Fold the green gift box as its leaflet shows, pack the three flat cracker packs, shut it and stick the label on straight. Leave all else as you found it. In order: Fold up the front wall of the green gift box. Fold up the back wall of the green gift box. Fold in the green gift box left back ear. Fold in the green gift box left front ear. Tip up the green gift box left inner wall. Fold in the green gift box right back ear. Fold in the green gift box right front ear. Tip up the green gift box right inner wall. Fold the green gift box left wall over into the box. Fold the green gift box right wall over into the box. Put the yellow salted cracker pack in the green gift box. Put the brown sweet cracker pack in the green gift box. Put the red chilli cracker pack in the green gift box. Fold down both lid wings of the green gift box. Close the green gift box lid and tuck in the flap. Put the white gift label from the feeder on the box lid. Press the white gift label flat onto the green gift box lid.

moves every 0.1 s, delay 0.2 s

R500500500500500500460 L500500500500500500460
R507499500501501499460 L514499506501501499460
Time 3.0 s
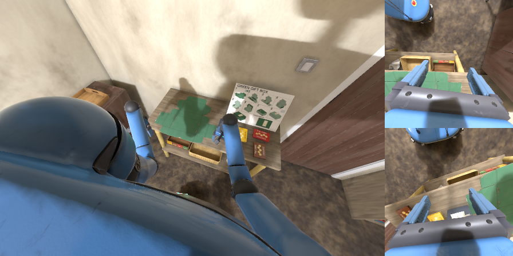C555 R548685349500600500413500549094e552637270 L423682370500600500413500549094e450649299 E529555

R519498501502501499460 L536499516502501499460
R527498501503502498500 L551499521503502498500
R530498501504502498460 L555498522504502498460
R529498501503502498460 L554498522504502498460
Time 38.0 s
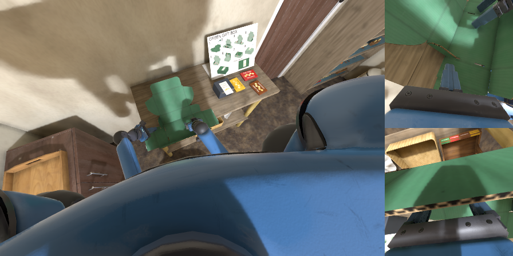C567 R501706349477580555407500462083e558650251 L441696331549572548550522416000e448651231 E484567

L499503475509532523500
L503505475509532523500
L505507476509532523500
L506507477509532523500
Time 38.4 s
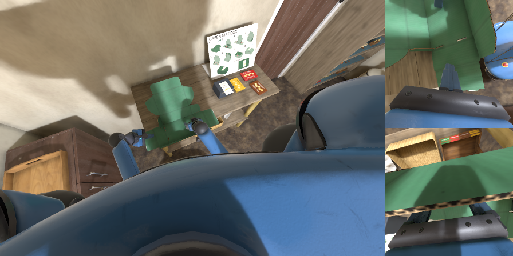C567 R501706350477580556407500462083e558650251 L438696319542582538494544410000e450651226 E484567

L506507477509532523500
L506507477509531522500
L505506477509531522500
L506506478509529521500
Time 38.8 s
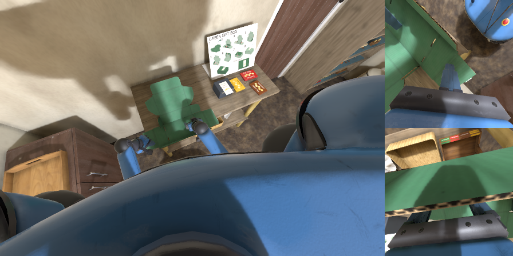C567 R500706350477580556407500462083e558650251 L440699308528590533438543434000e454649215 E484567

L514511477505518513500
L524515479501506504500
L533511494
L539505511500500500500
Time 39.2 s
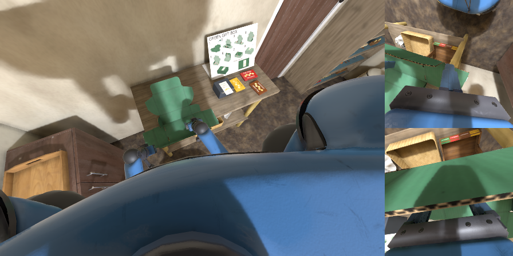C567 R500706350477580556407500462083e558650251 L444702297515592535408527470000e455644200 E484567

L520499521
L491494524
L483491527
L493491531
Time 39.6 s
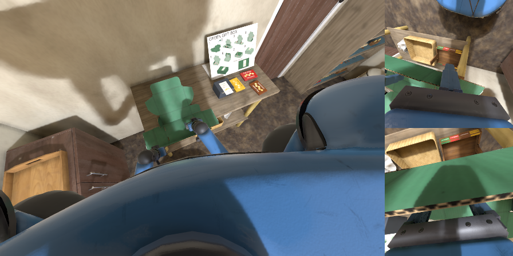C567 R501706350477580556407500462083e558650251 L457705299515592535408526471000e445644199 E484567

L505492534
L514492534
L520493530
L523493525
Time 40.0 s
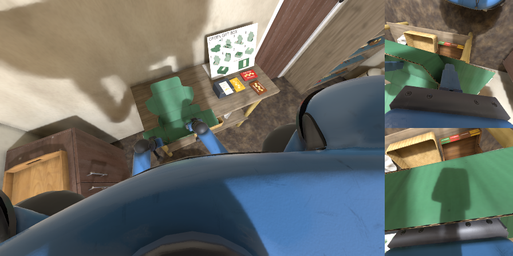C567 R500706350478580556407500463083e558650251 L454701312515593535408526471000e447648212 E484567

L523496514
L523501501
L521505494
L518506492
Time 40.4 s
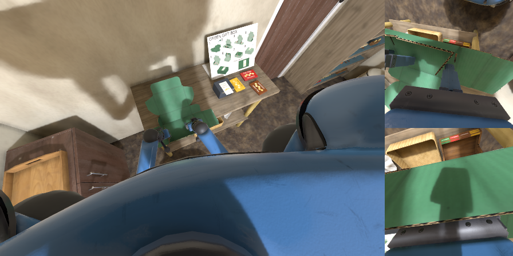C567 R501706349478580556407500463083e558650251 L463698321515593535408526471000e445650222 E484567

L499502500
L475495510
L465497500
L468505479
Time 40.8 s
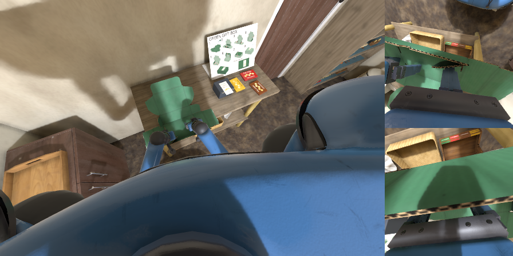C567 R500706350478580556407500463083e558650251 L469700319515592535408526471000e444650221 E484567

L480507477
L493503490
hold
hold
